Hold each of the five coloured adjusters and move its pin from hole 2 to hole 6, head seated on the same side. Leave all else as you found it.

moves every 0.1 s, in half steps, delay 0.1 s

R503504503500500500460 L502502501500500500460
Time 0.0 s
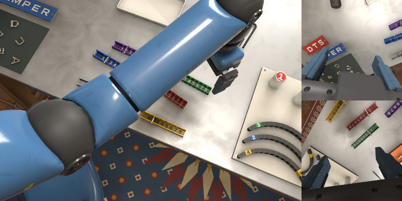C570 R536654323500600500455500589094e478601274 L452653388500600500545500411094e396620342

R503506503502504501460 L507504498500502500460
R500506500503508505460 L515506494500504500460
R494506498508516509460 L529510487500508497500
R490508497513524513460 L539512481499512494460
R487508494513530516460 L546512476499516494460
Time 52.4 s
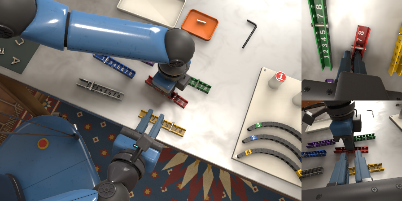C570 R510674303537541583591499459017e416635231 L519698329501600500442501419010e446614332

L504480501
L499472507499498502500
L492474516
L472488539500494500500
L452502561500490500500
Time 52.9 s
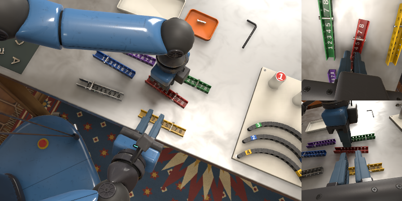C570 R510674303537541583591499459017e416635231 L517691331500600500443500418010e442617333

L440508575500490500500
L438508578502490501500
L436510580500490503500
L439510577499490502500
L453508560500490500500
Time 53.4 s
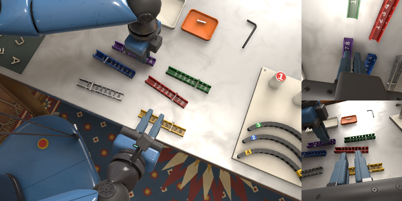C570 R510674303537541583591499459017e416635231 L499691352500600500451500413010e425628339

L470506540502494501500
L488506521
L499506507
hold
hold
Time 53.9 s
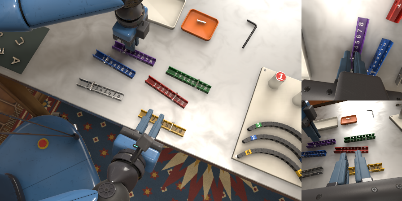C570 R510674303537541583591499459017e416635231 L493692359500600500454500411010e418630341

hold
L506506499500498500500
L508510499
L513512497500498500500
L514514496500496500500
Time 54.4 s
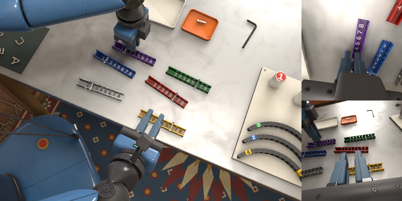C570 R510674303537541583591499459017e416635231 L494692359500600500455500411010e419630341

L514516496500496500500
L511516496
L507518498
L503522500
L503520503
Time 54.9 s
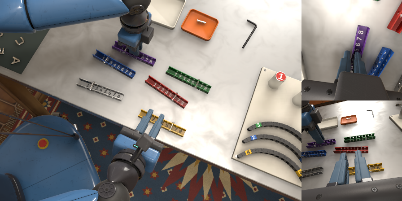C570 R510674303537541583591499459017e416635231 L496696357500600500457500410010e421629341

L504516501
hold
hold
L503504503500498500490
hold
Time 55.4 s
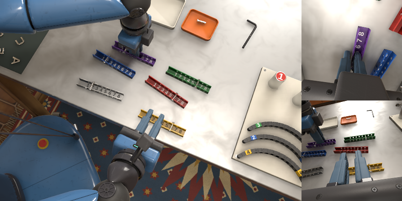C570 R510674303537541583591499459017e416635231 L496698357500600500457500410010e421629341

hold
hold
hold
L503506500
hold
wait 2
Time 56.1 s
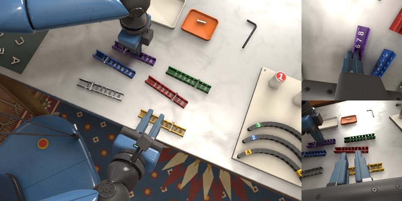C570 R510674303537541583591499459017e416635231 L496698357500600500458500409002e421629341

R502504504 L504496501
R498506512 L504486501499500502500
R486508535502494501500 L508476496496498502500
R474512562502490501500 L513472490489496504500
R467516584500488503500 L520478483482492506500
R461516597500484503500 L525486476477488509500
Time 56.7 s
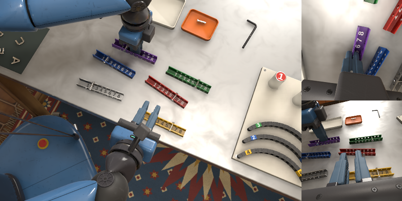C570 R506675311534540585593500463017e418635230 L496692356499600496459496409002e422629342

R461518597500484503500 L527490473473488511500
R466518591500486500500 L529490472473488511500
R480518574500490500500 L529490472473486511500
R495520556 L529490475474486509500
R503518537 L524492481479490506500
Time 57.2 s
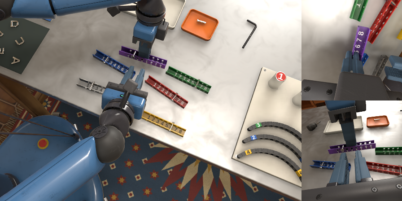C570 R497679335523541588597501475017e429637232 L502688348491596472472471409002e434622346

R505512522 L517496486486494504500
R505508509 L511500493
L507502501497500500500
L506504502
R502504501
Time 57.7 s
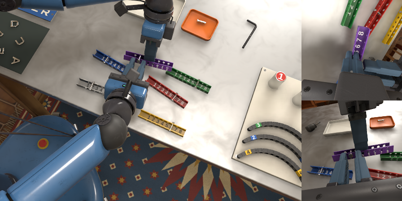C570 R498681341522541589597501475017e433637236 L505686345489592461478460411002e439618348

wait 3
L507506504
hold
L506506502
hold
hold
R504508508
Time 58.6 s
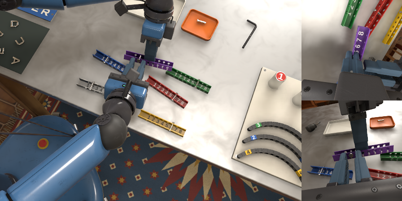C570 R498681341522541589597501475017e433637236 L505686345489592461478460411002e439618348

R503510515
R503508515
R505506509501500498500
R503508505
hold
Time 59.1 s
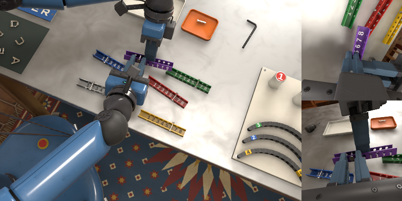C570 R498682343523540589597501475017e434637237 L505686345489592461478460411002e439618348

R503506503
R503506503499500502483 L507504501499498502500
hold
hold
hold
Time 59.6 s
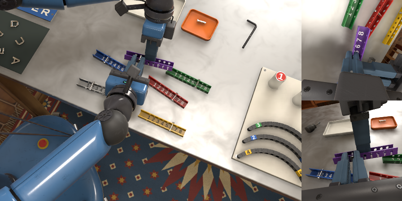C570 R498682343522540589597501475009e435637237 L506686345489592461478460411002e440618348

R502504501 L504504501
R501502496
R499500489
R498496480
R496492473
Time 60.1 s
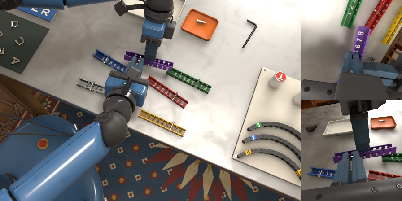C570 R498681342522541589597501475009e434637237 L505686345489591461478459411002e439618348

R498492475
R498496480
R506498487
R515502492
R530502492
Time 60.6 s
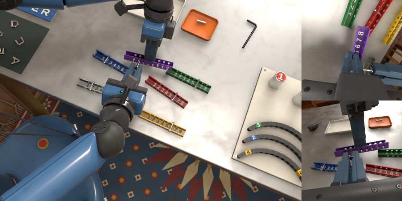C570 R497679336522541589597501475008e430637233 L505686345489591461478459411002e439618348

R543504489
R547506490
R545506493
R531508500
R519508505
